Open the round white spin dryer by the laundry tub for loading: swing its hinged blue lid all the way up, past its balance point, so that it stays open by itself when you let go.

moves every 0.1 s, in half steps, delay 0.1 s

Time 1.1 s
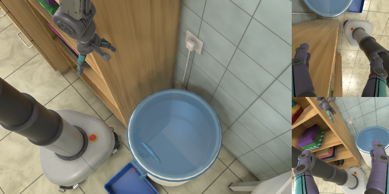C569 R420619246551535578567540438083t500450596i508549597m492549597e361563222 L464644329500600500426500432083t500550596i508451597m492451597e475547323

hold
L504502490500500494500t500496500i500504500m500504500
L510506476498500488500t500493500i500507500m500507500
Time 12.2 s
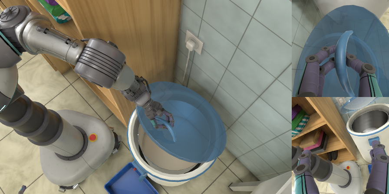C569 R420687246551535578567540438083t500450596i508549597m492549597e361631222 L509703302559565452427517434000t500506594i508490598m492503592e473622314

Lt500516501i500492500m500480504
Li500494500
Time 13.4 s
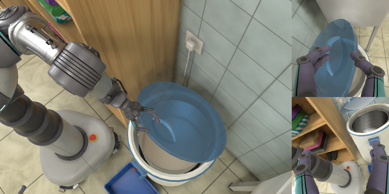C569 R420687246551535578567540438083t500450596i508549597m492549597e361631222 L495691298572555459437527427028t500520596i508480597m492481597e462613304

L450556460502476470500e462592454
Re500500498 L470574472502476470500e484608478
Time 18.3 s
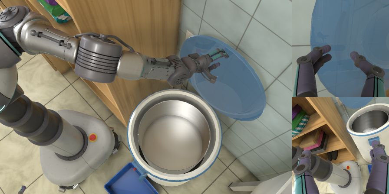C569 R419687246551535578567540438083t500450596i508549597m492549597e361631222 L547674342581543540467590470027t500520596i508481597m492482597e473618315

L474492484t500508500i500492500m500480500
L452482468t500511500i500489500m500481498
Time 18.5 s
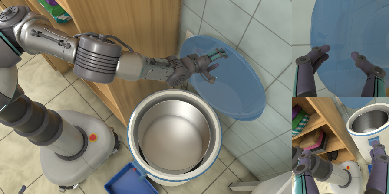C569 R420687246551535578567540438083t500450596i508549597m492549597e361631222 L546674342581543540467589470035t500522596i508478597m492474598e472618314

L434476454t500511501i500488500m500492499
L426474450t500512500i500488499m500496499
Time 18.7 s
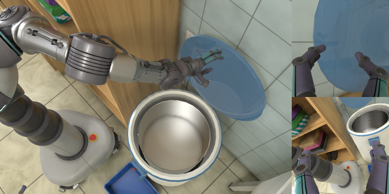C569 R420687246551535578567540438083t500450596i508549597m492549597e361631222 L540672338581543539467589470050t500529596i508472597m492463597e469614312

L428474452t500512500i500488500m500496500
L440478462t500512500i500488500m500493500
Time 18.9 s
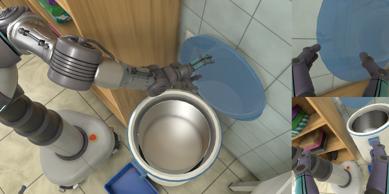C569 R420687246551535578567540438083t500450596i508549597m492549597e361631222 L532669332581543539467589470062t500536596i508465597m492462597e464609307

L456484472t500511500i500488500m500491500
L476492484m500492500
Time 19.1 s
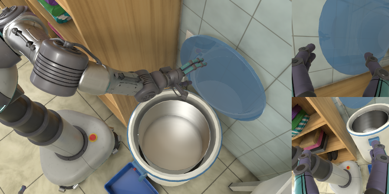C569 R420687246551535578567540438083t500450596i508549597m492549597e361631222 L526667328581543539467589470076t500544596i508457597m492457597e458606304

Lt500505500
L498500500
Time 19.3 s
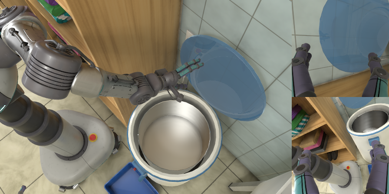C569 R420687246551535578567540438083t500450596i508549597m492549597e361631222 L524666327581543539467589470083t500548596i508452597m492451597e456604302

hold
hold
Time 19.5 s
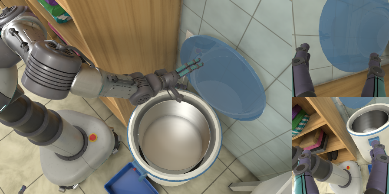C569 R420687246551535578567540438083t500450596i508549597m492549597e361631222 L524666327581543539467589470083t500550596i508451597m492450597e455604302

hold
hold
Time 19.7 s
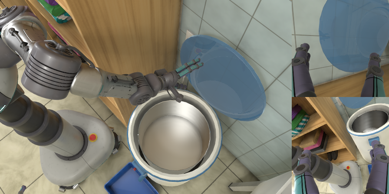C569 R420687246551535578567540438083t500450596i508549597m492549597e361631222 L524666327581543539467589470083t500550596i508451597m492450597e455604302

hold
hold
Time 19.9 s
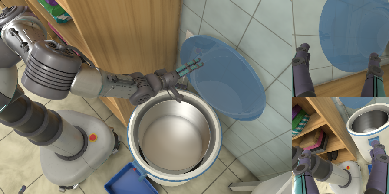C569 R420687246551535578567540438083t500450596i508549597m492549597e361631222 L524666327581543539467589470083t500550596i508451597m492450597e455604302

hold
hold
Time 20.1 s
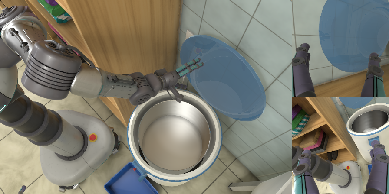C569 R420687246551535578567540438083t500450596i508549597m492549597e361631222 L524666327581543539467589470083t500550596i508451597m492450597e455604302

done
